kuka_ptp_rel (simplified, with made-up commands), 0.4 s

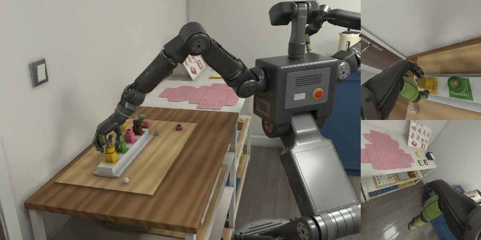R joints -1 114 33 122 -78 74 -136, 382 -306 314, 0 0 -100, 100 0 0, 96, tips 15 -12 123, 21 106 124, 4 106 125, -13 107 122, -28 104 102. L joints 21 136 -88 97 96 -16 67, 72 757 108, 1 -1 -100, -8 -100 1, 44, tips 15 -17 125, 23 -76 125, 7 -76 126, -10 -40 66, -21 -40 59. Torso joints 343. Base. Camera -1220 925 707, 88 -31 -36, -34 -94 -3

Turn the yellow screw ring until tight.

L: PTP_REL {A1 2.46, A2 0.12, A3 -0.57, A4 -0.09, A5 0.58, A6 0.25, A7 -4.70}
L: GRIP(14.6)
L: SET_thumb({thumb_x -0.3, thumb_y -13.7, thumb_z 0.1})
L: SET_index({index_x 0.1, index_y 10.2, index_z -0.3})
L: SET_middle({middle_x -0.5, middle_y 11.2, middle_z -0.8})
